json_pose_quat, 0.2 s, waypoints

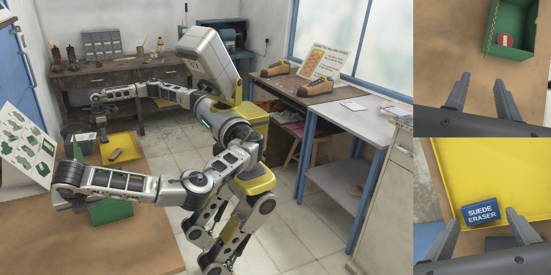R 483 -506 875, 0 0 -100, -8 100 0, 70. L 574 216 1011, 0 -53 -85, -100 0 0, 36. Base. Camera 488 925 1563, -33 -81 -48, -92 39 -1
{"right": {"position": [0.483, -0.506, 0.875], "rotation": [0.000, -0.039, 0.999, 0.000], "gripper": 0.070}, "left": {"position": [0.574, 0.216, 1.011], "rotation": [0.196, 0.681, -0.678, 0.196], "gripper": 0.036}, "base": [0.000, 0.000, 0.000]}

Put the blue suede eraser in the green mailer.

{"right": {"position": [0.483, -0.505, 0.862], "rotation": [0.002, -0.038, 0.999, 0.000]}, "left": {"position": [0.574, 0.215, 1.011], "rotation": [0.195, 0.680, -0.680, 0.195]}, "base": [0.000, 0.000, -0.001]}
